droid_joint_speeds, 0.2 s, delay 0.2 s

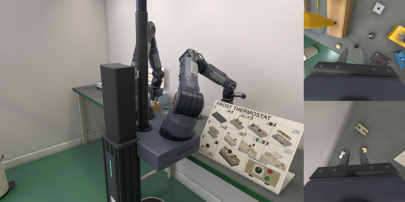R joints -46 78 -67 84 65 48 24, 590 -100 107, 23 4 -97, -78 -58 -21, 30. L joints -19 25 -43 128 -34 27 31, 319 351 138, -4 23 -97, 35 -91 -23, 39. Torso joints 583. Base. Camera -571 -732 612, 60 74 -31, 77 -63 0

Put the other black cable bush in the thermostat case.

[0.36, -0.17, 0.05, -0.07, -0.24, 0.00, -0.86, 0.69, 0.29, 0.09, 0.33, 0.00, -0.29, 0.15, -1.06, 0.68, -0.007, 0.000, 0.000, 0.00]
